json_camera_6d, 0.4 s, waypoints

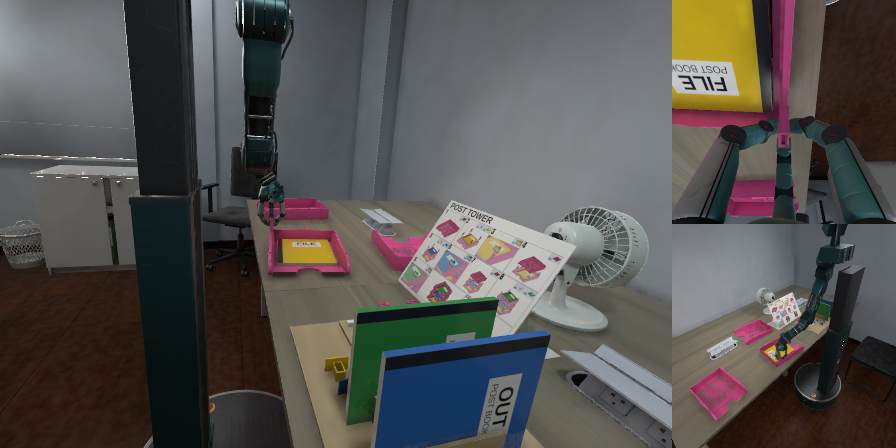R -243 -9 1306, -8 89 46, -94 -22 26, 11, tips 0 -13 154, 11 7 152, -13 8 153. Base. Camera 1211, 7 -96 -27
{"arm": {"position": [-0.243, -0.009, 1.306], "rotation": [-0.331, 0.408, -0.851, -0.940, -0.219, 0.261], "gripper": 0.011, "thumb": [0.000, -0.013, 0.154], "index": [0.011, 0.007, 0.152], "middle": [-0.013, 0.008, 0.153]}, "base": [0.000, 0.000, 0.000]}

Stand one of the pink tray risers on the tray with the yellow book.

{"arm": {"position": [-0.243, -0.009, 1.306], "rotation": [-0.332, 0.409, -0.850, -0.940, -0.219, 0.261], "gripper": 0.029, "thumb": [0.000, -0.023, 0.151], "index": [0.018, 0.011, 0.151], "middle": [-0.021, 0.013, 0.152]}, "base": [0.000, 0.000, 0.000]}
